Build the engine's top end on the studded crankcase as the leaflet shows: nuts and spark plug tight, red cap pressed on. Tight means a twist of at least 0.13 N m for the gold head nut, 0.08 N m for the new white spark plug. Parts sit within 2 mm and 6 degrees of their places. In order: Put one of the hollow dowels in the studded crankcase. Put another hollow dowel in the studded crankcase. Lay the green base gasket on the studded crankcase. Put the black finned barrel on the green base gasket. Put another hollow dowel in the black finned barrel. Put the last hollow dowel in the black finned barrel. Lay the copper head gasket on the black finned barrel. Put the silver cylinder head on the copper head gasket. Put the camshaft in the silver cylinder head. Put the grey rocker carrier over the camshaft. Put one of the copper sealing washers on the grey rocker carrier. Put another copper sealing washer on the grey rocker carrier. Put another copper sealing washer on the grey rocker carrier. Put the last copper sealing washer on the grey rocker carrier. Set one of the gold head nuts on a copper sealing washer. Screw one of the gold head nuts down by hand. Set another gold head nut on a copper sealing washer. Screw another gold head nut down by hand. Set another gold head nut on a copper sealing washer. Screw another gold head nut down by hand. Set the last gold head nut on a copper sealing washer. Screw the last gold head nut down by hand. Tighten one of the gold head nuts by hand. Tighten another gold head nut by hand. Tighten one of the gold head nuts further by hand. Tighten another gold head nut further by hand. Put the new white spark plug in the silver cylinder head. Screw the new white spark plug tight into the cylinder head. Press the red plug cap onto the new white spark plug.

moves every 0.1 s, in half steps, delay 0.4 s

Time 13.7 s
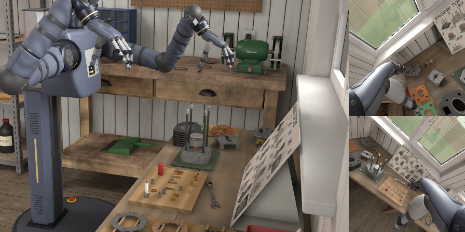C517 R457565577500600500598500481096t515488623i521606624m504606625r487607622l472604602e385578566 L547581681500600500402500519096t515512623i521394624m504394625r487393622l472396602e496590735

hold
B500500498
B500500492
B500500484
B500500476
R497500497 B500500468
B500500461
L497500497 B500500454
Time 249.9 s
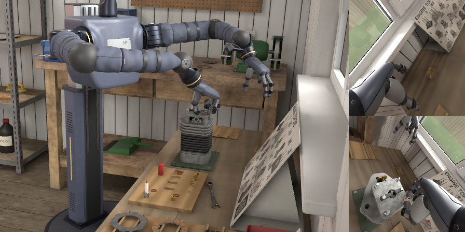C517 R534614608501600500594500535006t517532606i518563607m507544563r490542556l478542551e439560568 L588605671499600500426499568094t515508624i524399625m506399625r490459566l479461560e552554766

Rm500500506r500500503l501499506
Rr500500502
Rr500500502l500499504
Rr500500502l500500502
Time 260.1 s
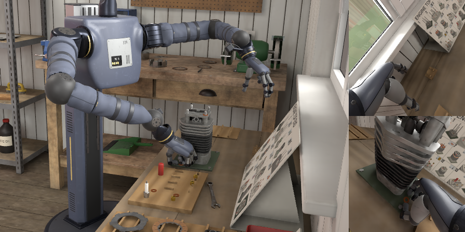C517 R515659604500597523600500502009t517530606i518564607m506544574r490540566l479539560e421584565 L588605671499600500426499568094t515508624i524399625m506399625r490459566l479461560e552554766

Rt500498500
Rt500500499i500497499m500500499r500500499l500500499
Rt501502499i501496498m500500497r500500497l500500497
hold
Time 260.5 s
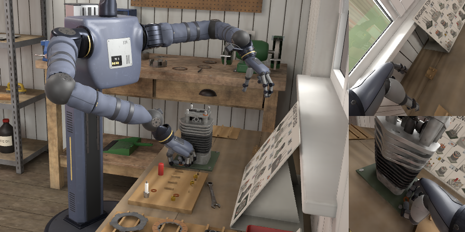C517 R515659604500597523600499502005t517532606i518561608m506544574r490540566l479539560e421584565 L588605671499600500426499568094t515508624i524399625m506399625r490459566l479461560e552554766

Rm500500497r500500497l501500497
Rt500503499i501496499m500500497r500500497l501501497
Rm500500497
Ri500496499m500500497r500500497l500500498
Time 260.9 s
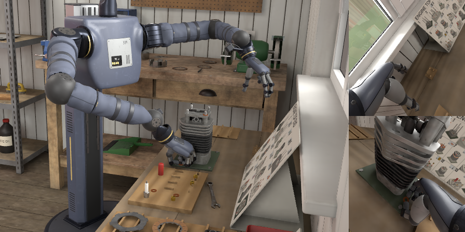C517 R515660604500597523600500502004t518532606i518559607m506544571r490540563l479539558e421584565 L588605671499600500426499568094t515508624i524399625m506399625r490459566l479461560e552554766

Rm500500497l500500498
R500500500
R500494497m500501498r499501499l500501499
R498486493
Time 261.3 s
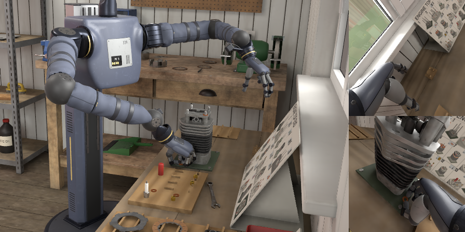C517 R515659604500597523600500502004t518533606i519560608m506544568r490540560l479540555e421584565 L588605671499600500426499568094t515508624i524399625m506399625r490459566l479461560e552554766

R498478490
R498476490t500501499r500501499l500501499
R497478492l500501500
R498484493i501497498m500499501r500501500
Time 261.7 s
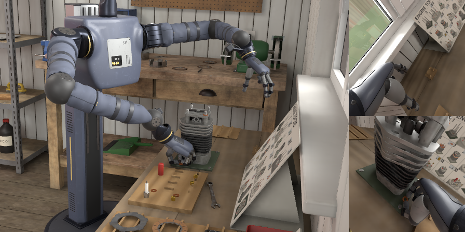C517 R515658603500597523600500502004t518533606i518560608m506545565r490541558l479540553e421583565 L588605671499600500426499568094t515508624i524399625m506399625r490459566l479461560e552554766

R498492496t499501499
Rr500500501l501499501
Rm500500501
R500500500t500502498i501496498
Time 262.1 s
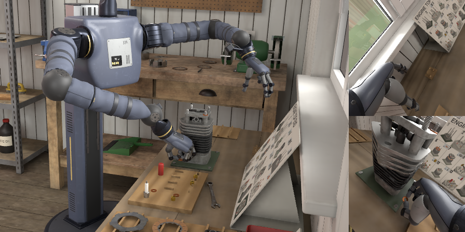C517 R514654601500597523600499502004t518533606i518560608m506545565r490542558l478541553e419580564 L588605671499600500426499568094t515508624i524399625m506399625r490459566l479461560e552554766

R500494500t500500499i500497499
R500478500m500500501r500500501
R500458500l500500501
R500436500m500500501
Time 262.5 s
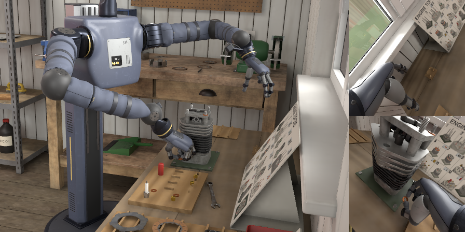C517 R514653601500597523600500502004t518533606i519560608m506544566r490542559l479540554e419580564 L588605671499600500426499568094t515508624i524399625m506399625r490459566l479461560e552554766

R500420500t500501499e494456492
R500414500
R500412500
R500412500
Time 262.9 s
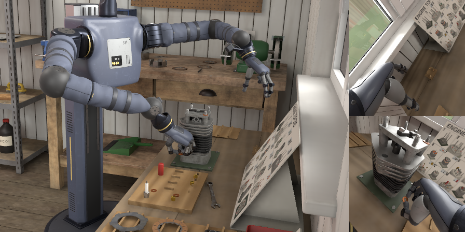C517 R514644601500597523600499502005t518532606i518559608m506544567r490542560l479540554e417576563 L588605671499600500426499568094t515508624i524399625m506399625r490459566l479461560e552554766

R499414501501502501500
R500416506501508501500e497458497
R503422508500516500500e504454501
R504444514499526501500e507468501
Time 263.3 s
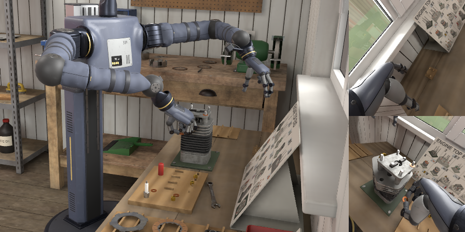C517 R514625601500597523600499502004t518532606i518559608m506544567r490542560l478540555e415567562 L588605671499600500426499568094t515508624i524399625m506399625r490459566l479461560e552554766

R505468518500532500500e510482501
R507486519500536500500e517486502
R505498518500536500500
R505500518500536500500
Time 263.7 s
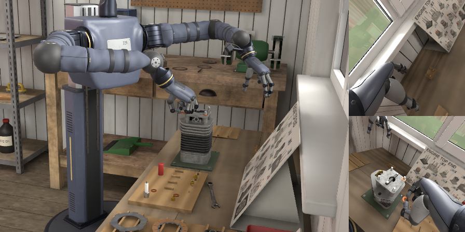C517 R515609602502597522599500489004t518532606i518559608m506544567r490542560l478540555e415558561 L588605671499600500426499568094t515508624i524399625m506399625r490459566l479461560e552555766

R505498518500536500500
R505500518500536500500
R505500518500536500500
R505500518500536500500
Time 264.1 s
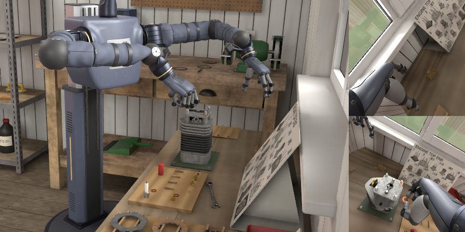C517 R516607606509597521593500463004t518532606i518559608m506544567r490542560l478540555e420556562 L588605671499600500426499568094t515508624i524399625m506399625r490459566l479461560e552555766

R505502518500530500500
R502506513500522503500
R502508507500514503500
hold
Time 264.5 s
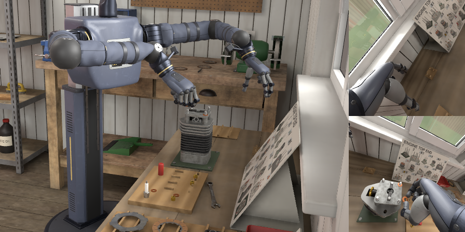C517 R518607610515597518579499438004t518532606i518559608m506544567r490542560l478540555e429556564 L588605671499600500426499568094t515508624i524399625m506399625r490459566l479461560e552555766

hold
hold
R499508501e499496499
R499514501499500499500
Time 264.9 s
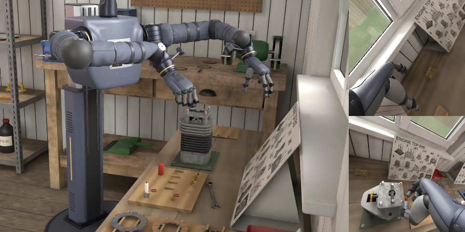C517 R518608612516597516571500430004t518532606i518559608m506544567r490542560l478540555e434557566 L588605671499600500426499568094t515508624i524399625m506399625r490459566l479461560e552555766

R500516500
R500518500
R500518500
R500516500
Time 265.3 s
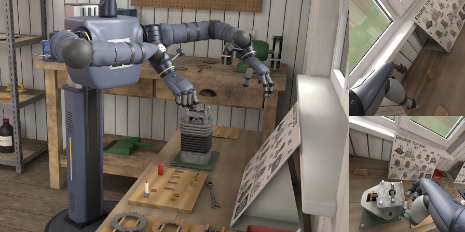C517 R518610612516597516571500430004t518532606i518559608m506544567r490542560l478540555e434557566 L588605671499600500426499568094t515508624i524399625m506399625r490459566l479461560e552555766

R500510500
hold
hold
hold
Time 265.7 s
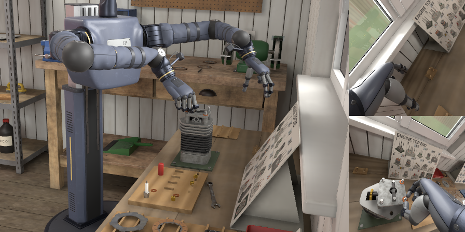C517 R518614612516597516571500430004t518532606i518559608m506544567r490542560l478540555e434559566 L588605671499600500426499568094t515508624i524399625m506399625r490459566l479461560e552555766

Rt499501500i500499499
Rt500501500i500499500
Rt500498500i500502500
Rt500496500i499503500
Rt500495500i499505500
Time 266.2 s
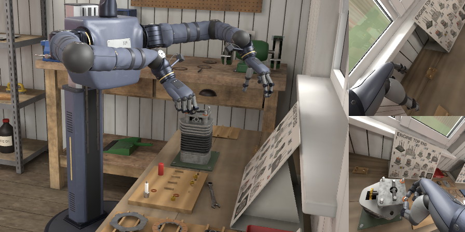C517 R518614612516597516571500430004t518532606i518559608m506544567r490542560l478540555e435559566 L588605671499600500426499568094t515508624i524399625m506399625r490459566l479461560e552555766

Rt500498500i499505500m500500502r500500502l500500502
Rm500499505r500500503
Rm500500505
Rm500500504r500500502l500500502
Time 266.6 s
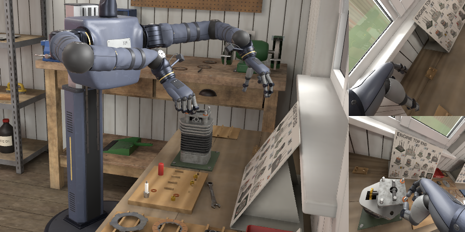C517 R518614612516597516571499430009t517529606i518562608m506544567r490542560l478540555e435559566 L588605671499600500426499568094t515508624i524399625m506399625r490459566l479461560e552555766

Rr500500502
Rm500500502
Rr500500502l500500501
Rr500499501
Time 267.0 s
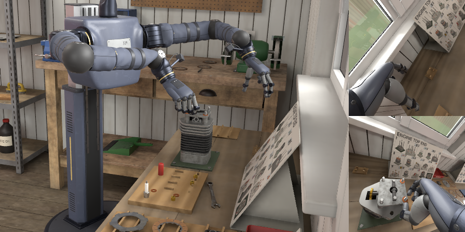C517 R518614612516597516571499430011t518529606i517566608m506544573r490541563l478540558e435559566 L588605671499600500426499568094t515508624i524399625m506399625r490459566l479461560e552555766

R499492501t500498501i500502500r500499501 Le500488500
R499476501r500499501l501499501
R498468487500496500500t500498500
R495470466499490501500
R494480441496484504500
R491498417493478505500
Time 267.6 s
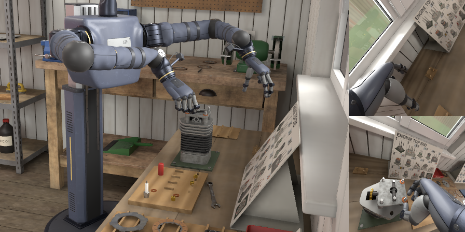C517 R518612612516597516571499430013t518527607i517567608m506544574r490540565l478540559e435557566 L589604671499600500426500568094t515508624i524399625m506399625r490459566l479461560e552553766

R491516406493474505500e433502485
R491536408493474505500e438512488
R491550414493474502500e454518494
R491558417493476502500
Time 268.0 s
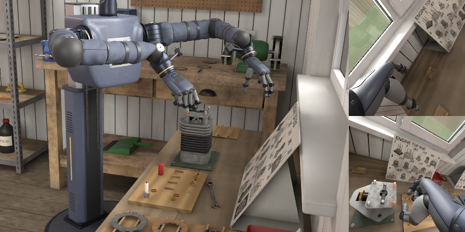C517 R517608600512598514579499439014t518526606i517568608m506544574r490540566l479539559e424556563 L588605671499600500426499568094t515508624i524399625m506399625r490459566l479461560e552553766

R492558420493478502500
R492560420493478502500
R492562420493478502500
R492562420490478502500
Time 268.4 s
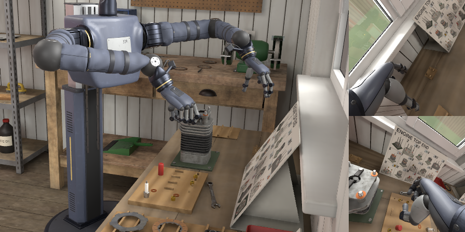C517 R515618580506599511590499456014t518526606i517568608m506544574r490540566l479539559e413559561 L588605671499600500426499568094t515508624i524399625m506399625r490459566l479461560e552553766

R492560420490476502500
R490560421493476502500
R490558424493478502500
R492556428492480500500
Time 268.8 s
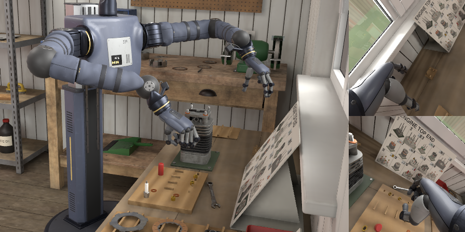C517 R513632562503600506596499472014t518526606i517568608m506544574r490540566l479539559e410564561 L588605671499600500426499568094t515508624i524399625m506399625r490459566l479461560e552553766

R496550448494484500500e522530506
R497542473496492502500
R500528492
hold
